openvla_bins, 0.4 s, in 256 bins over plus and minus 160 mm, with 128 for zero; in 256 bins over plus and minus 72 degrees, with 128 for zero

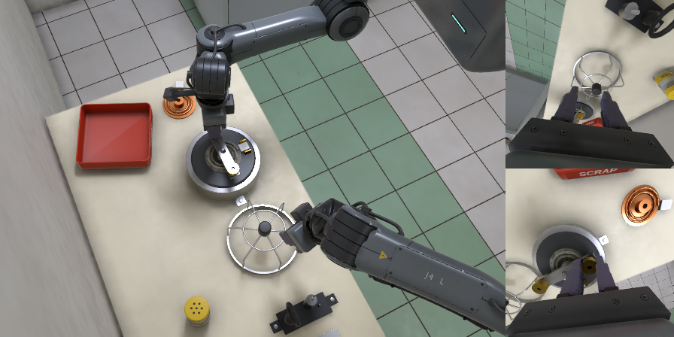R -91 -96 1264, -4 42 91, -14 -90 41, 25. L 88 124 1105, -26 15 95, -76 58 -30, 43. Base. Camera 1219, 4 -42 -91

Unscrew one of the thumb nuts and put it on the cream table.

128 128 126 131 101 70 1 128 128 128 128 128 128 117 128 128 128
